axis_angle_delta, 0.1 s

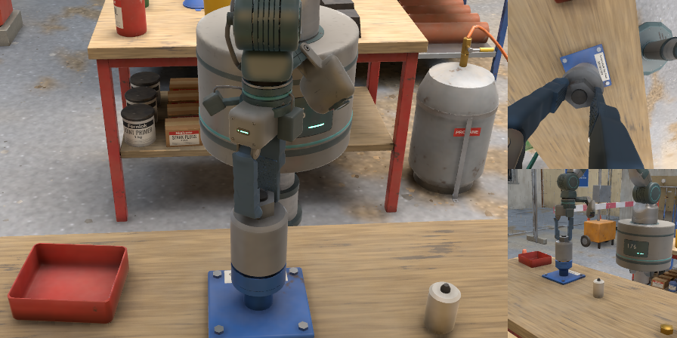R 562 -195 194, 0 1 -100, -70 72 0, 39. Camera 1311 -430 721, -82 24 -53, 28 96 0

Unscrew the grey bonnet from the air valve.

position: -0.6 -0.7 0.1; rotation: 0.00 0.00 1.00 29.8; gripper: 0.1
